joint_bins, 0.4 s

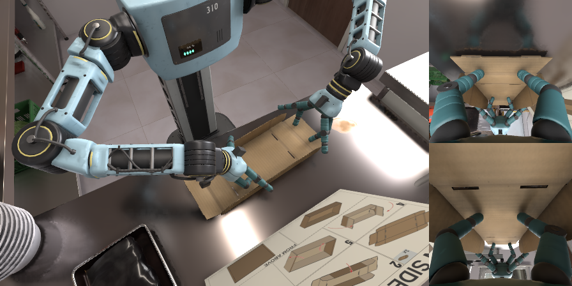R joints 77 53 -88 112 99 -56 -126, 431 -65 26, 1 56 -83, -100 1 0, 53, tips 19 -35 129, 19 34 129, -19 91 116, -19 -93 114. L joints 101 64 -116 113 -60 49 33, 429 143 29, 0 -59 -81, 100 0 0, 53, tips 18 35 132, 19 -34 131, -19 -93 115, -19 92 115. Torso joints 591. Base. Camera 634 -245 617, -46 21 -86, 52 85 -7

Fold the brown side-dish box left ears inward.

128 128 128 128 128 128 128 84 128 131 131 128 125 130 128 132 125 128 131 131 128 128 128 128 128 128 128 119 130 127 127 128 128 128 128 144 138 128 114 138 128 128 128 128
